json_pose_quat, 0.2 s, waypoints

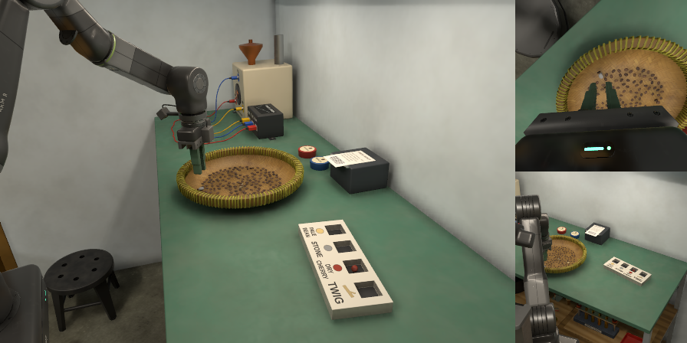R 573 214 73, 0 0 -100, 69 73 0, 17. Camera 295 -656 467, 42 81 -42, 88 -48 -5
{"arm": {"position": [0.573, 0.214, 0.073], "rotation": [0.001, 0.369, 0.930, 0.001], "gripper": 0.017}}

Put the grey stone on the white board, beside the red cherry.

{"arm": {"position": [0.573, 0.214, 0.059], "rotation": [0.002, 0.369, 0.929, 0.001]}}
